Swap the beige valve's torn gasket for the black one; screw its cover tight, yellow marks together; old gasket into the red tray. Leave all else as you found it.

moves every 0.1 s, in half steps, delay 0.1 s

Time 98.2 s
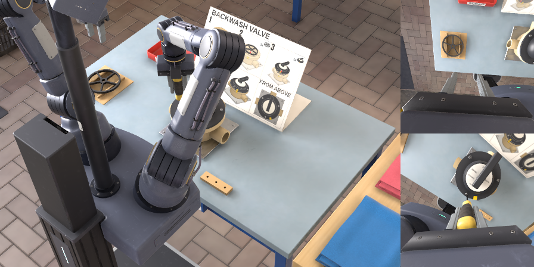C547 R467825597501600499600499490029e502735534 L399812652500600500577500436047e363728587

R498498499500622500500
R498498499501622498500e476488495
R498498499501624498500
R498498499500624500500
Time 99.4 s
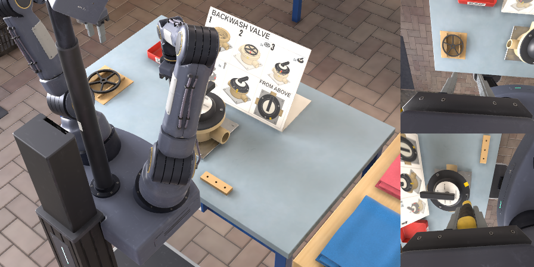C547 R467824598500600500450500414029e488729532 L399812652500600500577500436047e363728587

R500506497
R501508496
R501510496500492500500
R499506494500450500500
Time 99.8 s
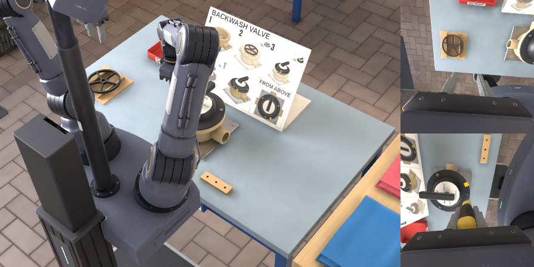C547 R467826598500600500450500413029e488729533 L399812652500600500577500436047e363728587

R499504494500406500500e528510506
R502504494500384500500
R502504494499378502500
R502504494500374500500
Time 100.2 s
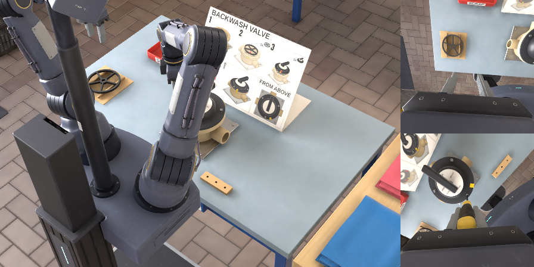C547 R467826598500600500515500401029e492730534 L399812652500600500577500436047e363728587

R502504494498376499500
R504504495498378499500
R504504495500378500500e534518507
R505504496500378500500
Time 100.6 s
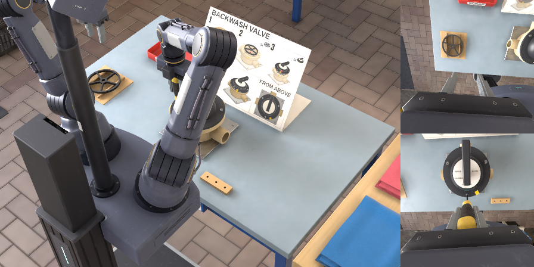C547 R467826597500600499587500450029e498733534 L399812652500600500577500436047e363728587

R505502496501376498500
R505502496501374498500
R504502498501378498500
R503502500501378498500e535526513
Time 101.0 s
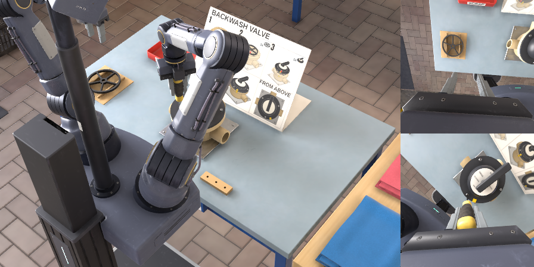C547 R467826597500600500593500537029e505737535 L399812652500600500577500436047e363728587

R503502500501378498500
R503502500501376498500
R502502501501376498500
R502502501501374498500e537536517
